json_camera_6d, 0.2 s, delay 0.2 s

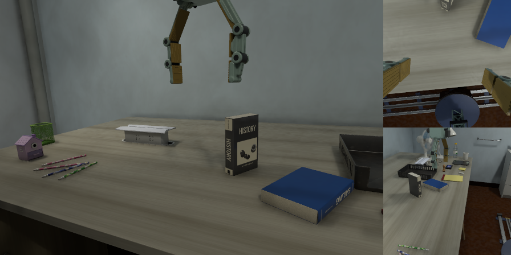R 25 -108 528, 2 98 19, 77 10 -63, 145. Camera 292, -4 -98 -21
{"arm": {"position": [0.025, -0.108, 0.528], "rotation": [0.633, -0.158, 0.758, 0.774, 0.099, -0.626], "gripper": 0.145}}

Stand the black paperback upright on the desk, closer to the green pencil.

{"arm": {"position": [0.091, -0.113, 0.627], "rotation": [0.740, -0.165, 0.652, 0.671, 0.127, -0.730], "gripper": 0.145}}
